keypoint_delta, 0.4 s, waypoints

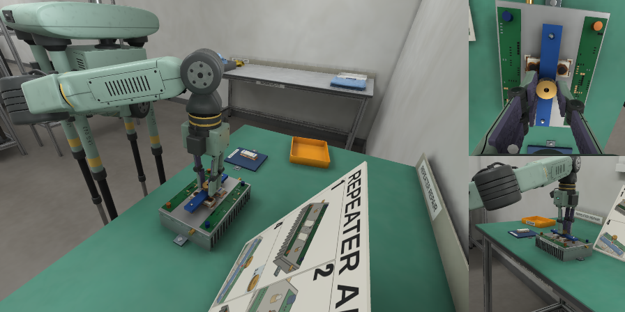R -51 318 400, 0 100 0, -91 0 41, 24. Base. Camera 410, 2 52 85, 100 -3 0

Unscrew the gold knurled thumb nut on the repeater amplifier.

R500500500479500526522500474 B500500500
